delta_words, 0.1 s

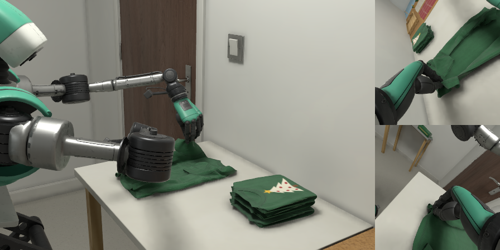R -204 559 1280, -10 97 21, -47 -23 85, 0, tips 12 41 125, 21 52 126, 3 51 126, -13 47 121, -28 49 110. L 6 501 1418, 11 98 18, -51 -10 85, 0, tips 16 -43 125, 23 -53 126, 8 -48 126, -13 -47 122, -28 -49 110. Base. Camera 593, 0 30 95, 100 -1 0

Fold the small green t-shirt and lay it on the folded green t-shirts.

R right 1 up 1 near 2 tipaway 2 tipleft 1t507536481i499479490m502489495r500500500l500500500 L right 7 down 1 near 13 tipaway 1 tipleft 1 open 1t504464481i496524489m497510494r500500500l500500500 B500500500
